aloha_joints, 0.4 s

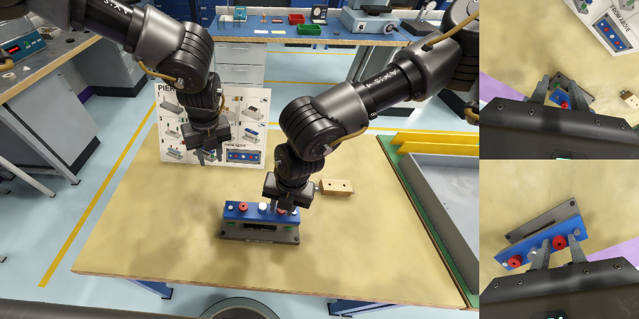R joints 111 7 -119 125 -57 3 -143, 394 -88 131, 1 0 -100, -24 -97 0, 35. L joints 125 9 -131 109 -47 23 -149, 490 114 210, 0 0 -100, 42 -91 0, 38. Torso joints 787. Base. Camera 128 6 630, 66 5 -75, 8 -100 0
[2.189, 0.156, -2.284, 1.908, -0.824, 0.398, -2.598, 0.34, 1.932, 0.128, -2.084, 2.175, -1.000, 0.044, -2.504, 0.31, 0.787, 0.000, 0.000, 0.000]

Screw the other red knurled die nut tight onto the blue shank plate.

[2.189, 0.157, -2.284, 1.908, -0.824, 0.398, -2.598, 0.34, 1.932, 0.125, -2.086, 2.173, -0.998, 0.045, -2.606, 0.00, 0.787, 0.000, 0.000, 0.000]
